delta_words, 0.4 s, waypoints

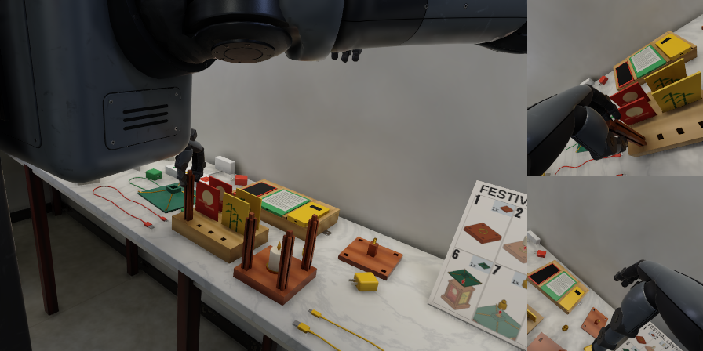R 141 36 810, 0 100 0, 53 0 85, 96, tips 17 -13 122, 29 106 123, 6 107 125, -18 107 121. L -155 377 892, -1 100 0, -42 -1 -91, 30, tips 17 -24 123, 26 -71 124, 6 -70 124, -13 -40 66. Base. Camera 537, 4 36 93, 99 -10 0

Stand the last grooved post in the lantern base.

R right 0 L down 1 tipaway 0 close 8t500496500i500504500m500505500r500500499 B500500500
